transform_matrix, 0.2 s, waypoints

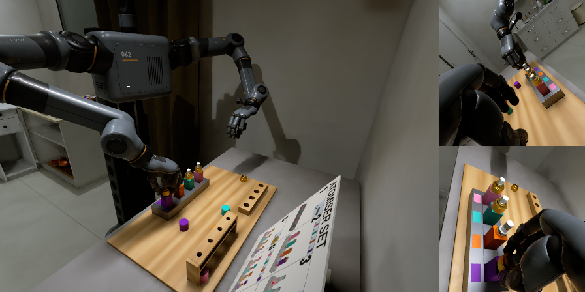R 454 -165 102, -1 2 -100, 36 93 1, 20, tips 17 28 123, 25 65 125, 6 63 125, -14 43 56. L 446 195 182, 5 -33 -94, -12 93 -34, 36, tips 17 -20 123, 26 -73 125, 6 -72 124, -13 -40 67. Camera 925 -482 493, -58 70 -40, 76 65 4
right matrix: -0.933 0.361 -0.012 0.454 0.361 0.933 0.016 -0.165 0.017 0.011 -1.000 0.102; gripper: 0.020; thumb: 0.017 0.028 0.123; index: 0.025 0.065 0.125; middle: 0.006 0.063 0.125; ring: -0.014 0.043 0.056
left matrix: -0.992 -0.118 0.048 0.446 -0.127 0.934 -0.335 0.195 -0.006 -0.338 -0.941 0.182; gripper: 0.036; thumb: 0.017 -0.020 0.123; index: 0.026 -0.073 0.125; middle: 0.006 -0.072 0.124; ring: -0.013 -0.040 0.067

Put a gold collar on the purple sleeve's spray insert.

right matrix: -0.812 0.583 -0.008 0.452 0.583 0.812 0.027 -0.165 0.022 0.017 -1.000 0.101; gripper: 0.005; thumb: 0.018 0.038 0.121; index: 0.025 0.060 0.123; middle: 0.006 0.058 0.123; ring: -0.013 0.043 0.056
left matrix: -0.992 -0.118 0.048 0.446 -0.127 0.934 -0.334 0.194 -0.006 -0.337 -0.941 0.182; gripper: 0.035
